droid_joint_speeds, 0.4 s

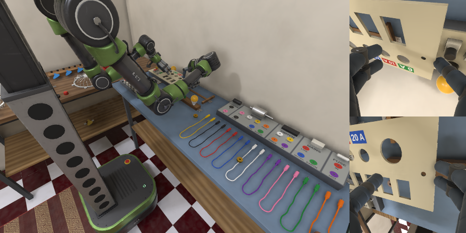R joints 0 23 88 66 -99 109, 612 -67 926, 1 41 -91, 0 -91 -41, 71, tips 0 -44 146, 12 44 147, -12 44 147. L joints -7 7 116 -19 -94 -85, 599 141 922, 45 -42 -79, 21 91 -36, 71, tips 0 45 145, 12 -42 147, -12 -42 147. Torso joints 600. Base. Camera -30 -709 1413, 48 58 -65, 77 -64 0

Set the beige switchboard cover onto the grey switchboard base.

[-0.35, -0.27, 0.37, -0.13, 0.24, 0.24, 0.56, 0.000, 0.000, 0.000, 0.000, 0.000, 0.000, 0.000, 0.000, 0.000, 0.44, -0.31, 0.34, 0.23, 0.07, -0.36, 0.56, 0.000, 0.000, 0.000, 0.000, 0.000, 0.000, 0.000, 0.000, 0.000, 0.000, 0.000, 0.000, 0.000]
